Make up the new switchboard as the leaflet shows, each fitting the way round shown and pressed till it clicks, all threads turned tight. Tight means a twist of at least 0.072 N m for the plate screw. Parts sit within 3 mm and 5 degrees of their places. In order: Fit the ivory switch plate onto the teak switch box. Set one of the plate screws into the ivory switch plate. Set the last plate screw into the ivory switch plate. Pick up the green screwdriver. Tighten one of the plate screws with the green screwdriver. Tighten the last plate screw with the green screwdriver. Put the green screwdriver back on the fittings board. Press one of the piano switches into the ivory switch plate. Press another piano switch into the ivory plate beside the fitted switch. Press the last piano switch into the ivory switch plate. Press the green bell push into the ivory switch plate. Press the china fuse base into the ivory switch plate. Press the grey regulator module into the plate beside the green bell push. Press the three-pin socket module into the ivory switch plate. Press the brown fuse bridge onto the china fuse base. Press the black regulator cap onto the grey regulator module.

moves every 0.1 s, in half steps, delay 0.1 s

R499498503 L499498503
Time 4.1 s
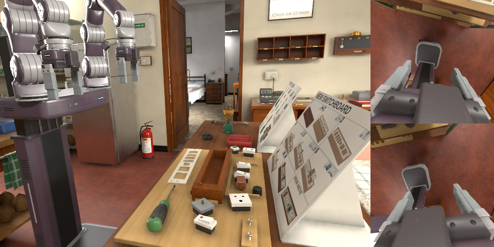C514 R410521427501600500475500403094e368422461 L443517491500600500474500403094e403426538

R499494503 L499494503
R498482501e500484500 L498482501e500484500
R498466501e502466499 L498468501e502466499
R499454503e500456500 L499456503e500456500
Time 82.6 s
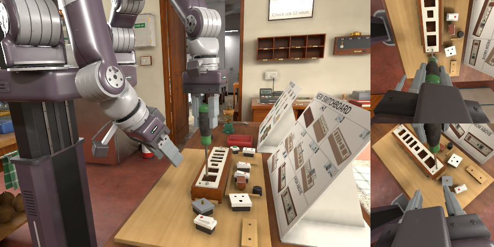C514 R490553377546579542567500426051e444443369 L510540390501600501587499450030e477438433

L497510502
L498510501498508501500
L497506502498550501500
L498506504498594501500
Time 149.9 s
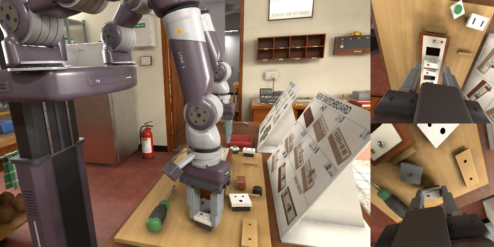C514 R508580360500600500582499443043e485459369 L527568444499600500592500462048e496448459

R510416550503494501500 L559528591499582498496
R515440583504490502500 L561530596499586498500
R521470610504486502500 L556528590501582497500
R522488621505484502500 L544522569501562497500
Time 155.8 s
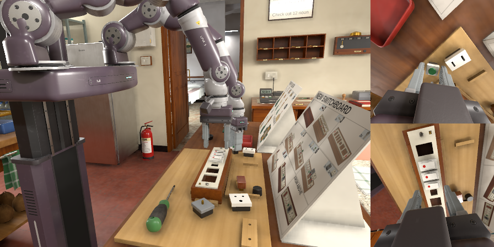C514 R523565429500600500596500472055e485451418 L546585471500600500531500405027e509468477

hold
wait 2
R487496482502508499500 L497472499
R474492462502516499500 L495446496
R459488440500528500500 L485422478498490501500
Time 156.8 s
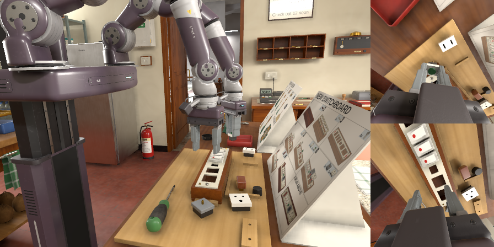C514 R512563412501600501585500447055e483442407 L541568462499600499547500412027e504452472

R443486413498542501500 L441492388497438506500
R445486419498540501500 L440494389498440508500
R450486427498536501500 L441494391499440507500
R462490446498526501500 L447502402499446507500
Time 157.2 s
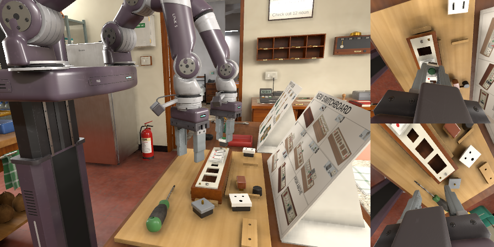C514 R498559391500600501562500421055e479435391 L527566436494600497584504446027e496449454

R476494465500516500500 L454514418499454507500
R488496484500508500500 L470528448498470505500
L486532476498486501500
L494522494
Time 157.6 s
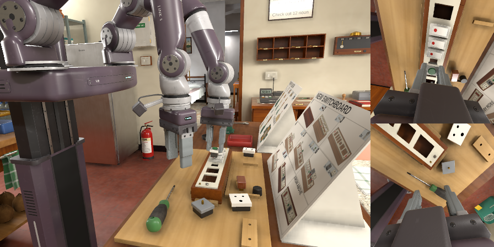C514 R494558384501600501553500415055e478434386 L519570421491600496595507471027e494454446

hold
hold
L498498501
hold
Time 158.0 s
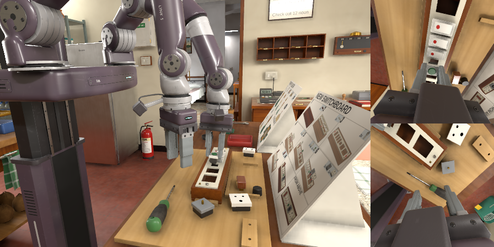C514 R494558384500600500553500415055e478434387 L518572421492600495596507472027e494455446

R498500501
hold
L501500502
hold
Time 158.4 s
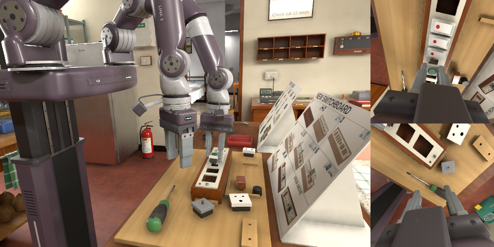C514 R494559384500600500553500415055e478434387 L519572420491600495596507472027e494455446

L498498501
hold
hold
L498504501498502501500
L498508501
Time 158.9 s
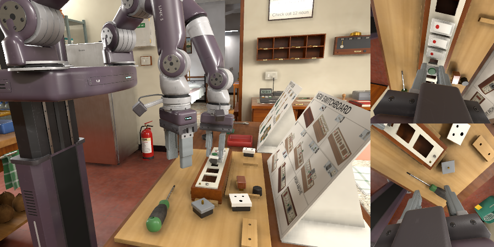C514 R494559384500600500553500415055e478434387 L519572420491600495596507472027e494456446

L498508501
L501506502
L502506503
L502504503
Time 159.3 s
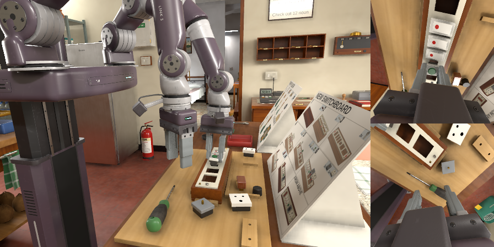C514 R494559384500600500553500415055e478434387 L519574420491599495595507471027e495457446

L503504505502500496500
L503506505503500494500
L498508501506500490500
L495504498508500486500
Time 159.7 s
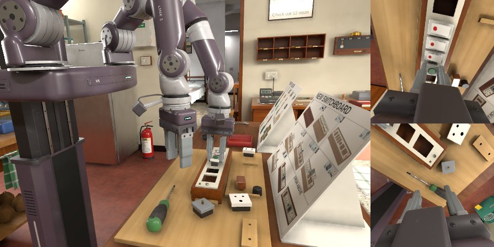C514 R494559384500600500553500415055e478434387 L519575421493600496596505471027e494458445

L496502498506500487500
L497502499
hold
hold
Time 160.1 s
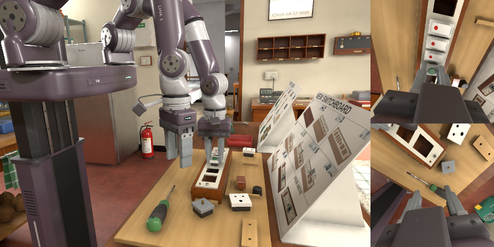C514 R494559384500600500553500415055e478434387 L519576421500600500596500471027e492457443

L498514501
L498526501
L498528501
L498526501
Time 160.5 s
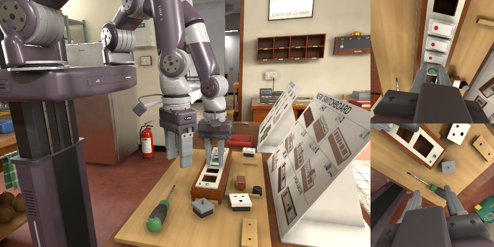C514 R494558384500600500553500415055e478434387 L519578421500600500596500471027e493460443

L498524501
L498522501
L498512501
L498504501
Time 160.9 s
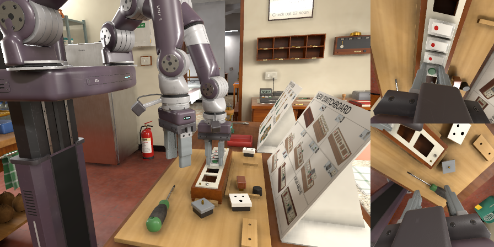C514 R494559385501600500553500415055e478434387 L519578421500600500596500471027e493460443

L498502501
hold
hold
hold
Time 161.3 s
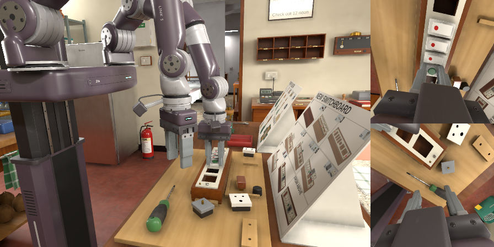C514 R494559384500600500553500415055e478434387 L519578421500600500596500471027e493459443

L498510501
L498518501
L498522501
L498526501
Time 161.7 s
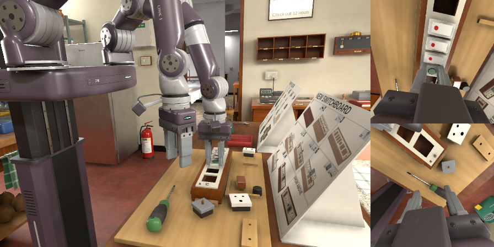C514 R494558385501600500553500415055e478434387 L519578421500600500596500471027e493460443

L498528501
L498526501
L498516501
L498506501
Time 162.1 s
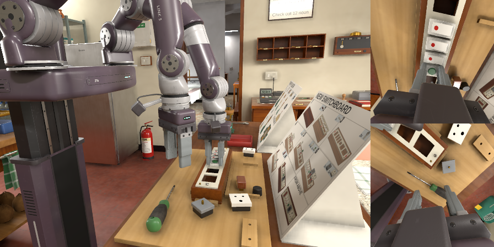C514 R494559385501600500553500415055e478434387 L519578421500600500596500471027e493460443

L498502501
hold
hold
L498500501498500501510
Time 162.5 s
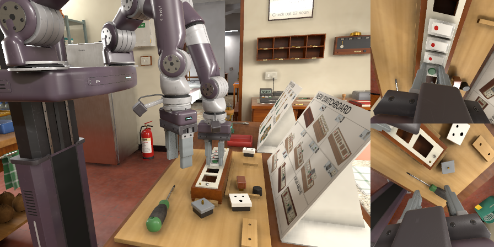C514 R494559384500600500553500415055e478434387 L519578421500600500596500471027e492459443

L498498501498500501507
hold
hold
L497496499
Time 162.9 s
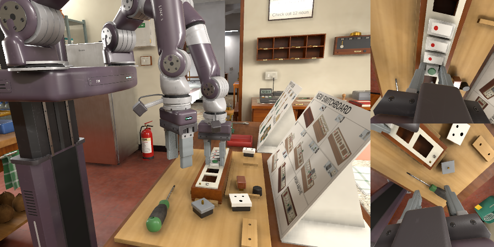C514 R494559384500600500553500415055e478434387 L519578421500600500596500471034e493459443

hold
hold
L498498501502500499466
hold
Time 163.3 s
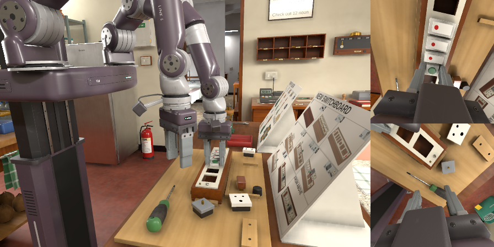C514 R494559384500600500553500415055e478434387 L519578421500600500596500471027e492459443

L498498501
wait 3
L498508501
L498516501
L498522501
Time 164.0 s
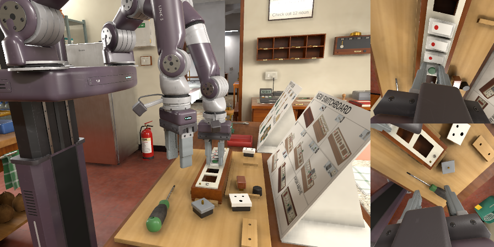C514 R494558384500600500553500415055e478434387 L519578420500600500596500471027e493459442

L498526501
L498528501
L498526501
L498516501
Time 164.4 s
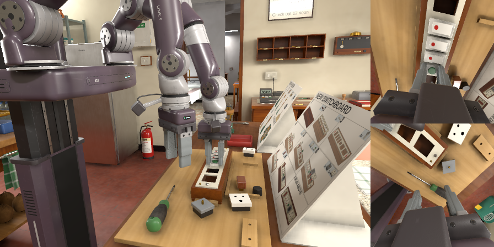C514 R493558385501600500553500415055e478434387 L519578420500600500596500471027e493460443

L498506501
L498502501
hold
hold
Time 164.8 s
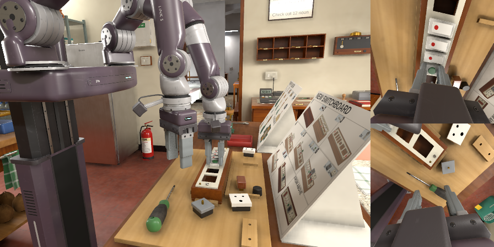C514 R494559384500600500553500415055e478434386 L519578420500600500596500471027e492459443

L498502501500500500512
hold
hold
hold
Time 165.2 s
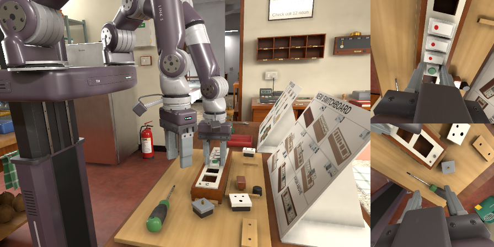C514 R494559384500600500553500415055e478434387 L519578420500600500596500471039e492459443

R500500500 L498496501
R511514491 L500478504
R529534481 L507462512500500500504
R545554470 L531464538500502500500
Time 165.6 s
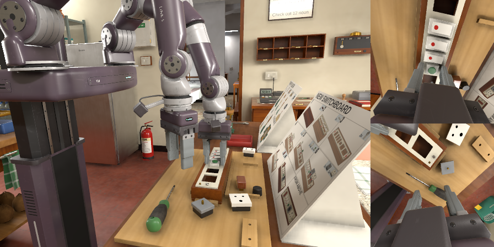C514 R496561383500600500553500415055e480438385 L519575421500600500596500471040e492456444

R553564463 L555474565500506500504
R545554470 L569488581500506500500
R530534481 L572496583500506500504
R513514490 L572498586500506500500
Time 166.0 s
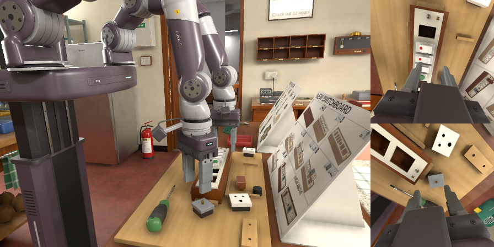C514 R506573376500600501553501415055e485451380 L532571434500600499595500468051e500454455

R502502496 L570498587502506499504
L572498586502506499500
L571500581502506499503
L562510573502506499500
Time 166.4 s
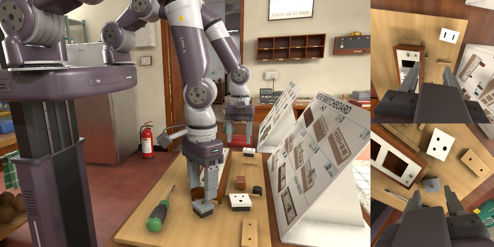C514 R507574375500600500553500415055e485451380 L548571452499600499593500464058e507459467

L550520559
L530528536501502497500
L511530515
L502518503
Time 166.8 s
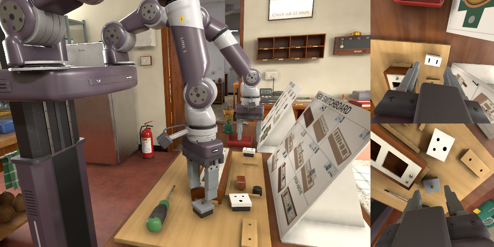C514 R508574375500600500553500415055e485451380 L557575462499600500592500461058e511465473

hold
L497500499500500500500
hold
hold
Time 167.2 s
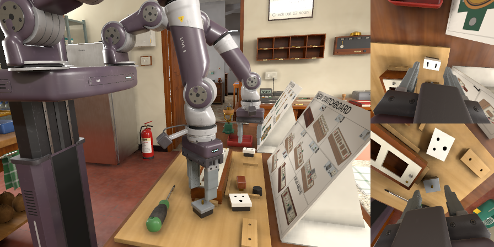C514 R507574375500600500553500415055e485451380 L558577463500600500592500461058e511468473

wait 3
L497498499
hold
hold
L496512498
L495528498500502500500
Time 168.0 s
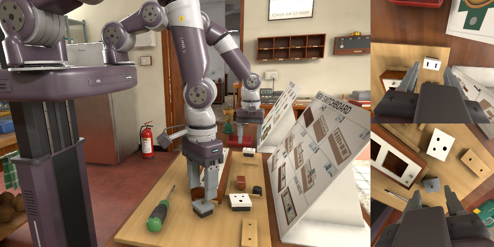C514 R507574375500600500553500415055e485451380 L557579462500600500592500461058e511469473

L496534498
L497528499
L497516499
hold
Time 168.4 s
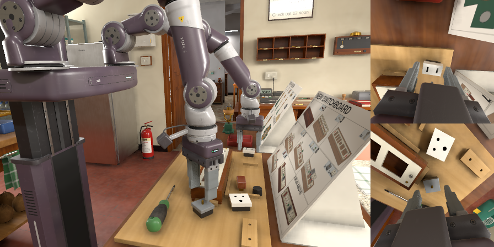C514 R508574375500600500553500415055e485451380 L557585462500600500592500460058e511474472

hold
L498496501500500500460
L498498501500500500460
L498498501500500500460
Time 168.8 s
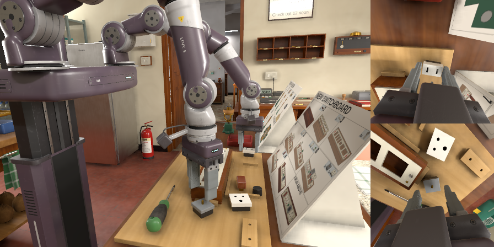C514 R507574375500600500553500415055e485451380 L557585462500600500592500460043e511475472

L497498499500500500490
L497498499500500500490
L497498499499500498490
hold
L498498501500500500500
hold
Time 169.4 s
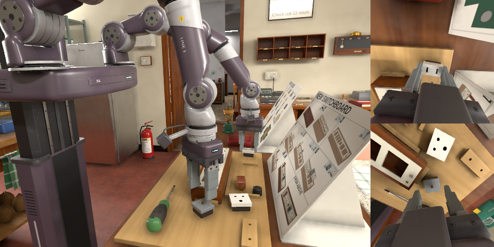C514 R507574375500600500553500415055e485451380 L557585462500600499592500460043e511475472

hold
hold
L497476499
L492454498
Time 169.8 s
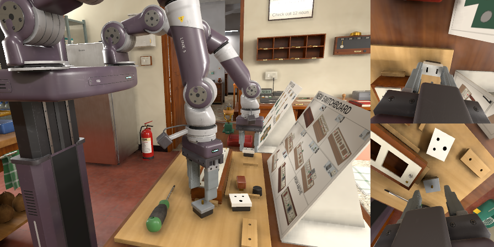C514 R508574375500600500553500415055e485451380 L557584462500600500592500460043e511475472

L467438487503496501500
L438434475505494502500
L415448463506492503500
L402468457506488503500
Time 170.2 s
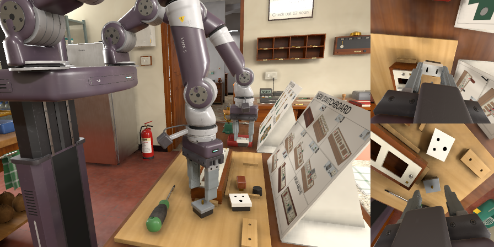C514 R508574375500600500553500415055e485451380 L549572459500600502593500463043e508460470

L403482459506488503500
L412492463506490503500
L441508476
L469520490501498502500
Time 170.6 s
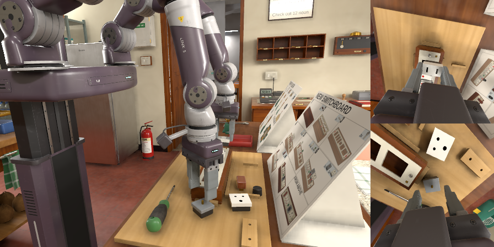C514 R507574375500600500553500415055e485451380 L529569450499600507596503471043e499450460

L487516498
hold
hold
hold
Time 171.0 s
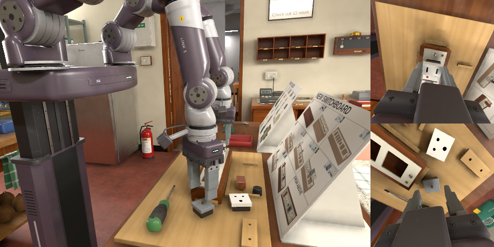C514 R508574375500600500553500415055e485451380 L527572450498600507596504471043e499452459

L497504499500498500500
L498508501
L498508501
L498508501502500499500
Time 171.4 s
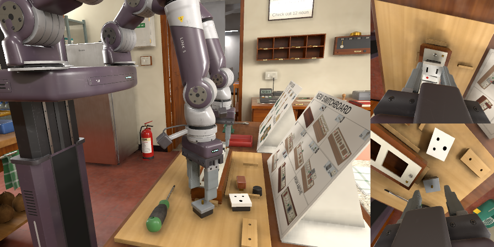C514 R508574375500600500553500415055e485451380 L527573450498600507596504472043e500453459

L499506498
L500504496
L502504495497500499500
L502506495495500498500
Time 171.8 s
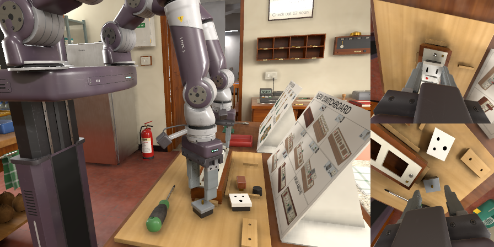C514 R507574375500600500553500415055e485451380 L527574449498600507596504472043e500454458

L498506501490500499500
L496506505486500496500
hold
hold
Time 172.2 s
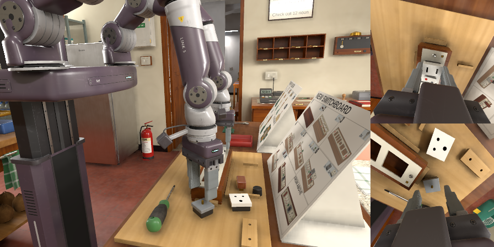C514 R507574375500600500553500415055e485451380 L528575449500600500596500472043e500454461

hold
L497514502
L497526502
L498526501
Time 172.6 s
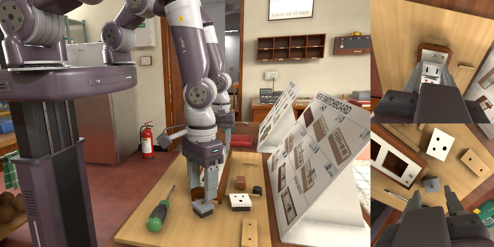C514 R507574375500600500553500415055e485451380 L528577449500600500596500472043e501455461

L497526502
hold
L497522502
R503500501 L497514502
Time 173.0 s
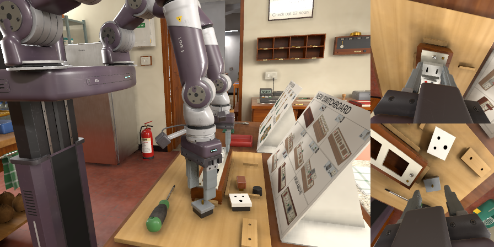C514 R507574375501600500553500415055e485452380 L528578449500600500596500472043e501457461

L497504502
L497502502
hold
hold
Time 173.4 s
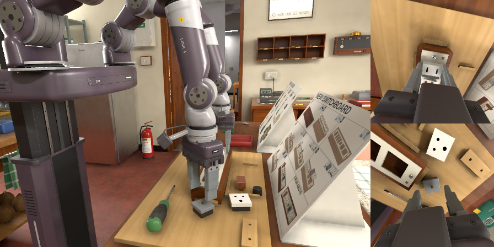C514 R508574375500600500553500415055e485451380 L528578449500600500596500472043e501456461

hold
R498518501 L496502500500498500512
R499536503498500501500 L496498500
R499540503 L498476501
